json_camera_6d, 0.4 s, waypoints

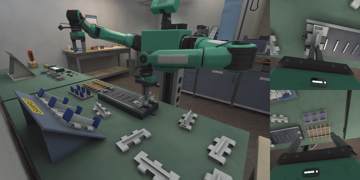R -372 -261 912, 0 93 38, -75 -25 62, 110. L 57 34 748, 0 92 38, -75 -25 61, 5. Base. Camera 409, 0 -93 -38
{"right": {"position": [-0.372, -0.261, 0.912], "rotation": [-0.664, 0.286, -0.691, -0.748, -0.249, 0.615], "gripper": 0.110}, "left": {"position": [0.057, 0.034, 0.748], "rotation": [-0.660, 0.287, -0.695, -0.751, -0.250, 0.611], "gripper": 0.005}, "base": [0.000, 0.000, 0.000]}

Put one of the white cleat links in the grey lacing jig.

{"right": {"position": [-0.372, -0.261, 0.912], "rotation": [-0.664, 0.285, -0.691, -0.748, -0.249, 0.615], "gripper": 0.110}, "left": {"position": [0.058, 0.035, 0.749], "rotation": [-0.661, 0.286, -0.694, -0.751, -0.250, 0.612], "gripper": 0.000}, "base": [0.000, 0.000, -0.001]}
